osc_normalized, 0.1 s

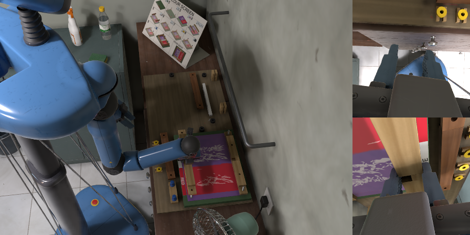R 360 -355 103, 21 27 -94, -79 62 0, 34. L 321 -24 107, 40 -40 -82, -71 -70 -1, 40. Base. Camera -343 -992 1547, 45 45 -77, 71 -71 0

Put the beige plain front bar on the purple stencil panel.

[0.000, -0.005, -0.018, 0.000, 0.000, 0.000, 0.49, 0.000, 0.000, 0.000, 0.000, 0.000, 0.000, 0.15, 0.000, 0.000, 0.000]
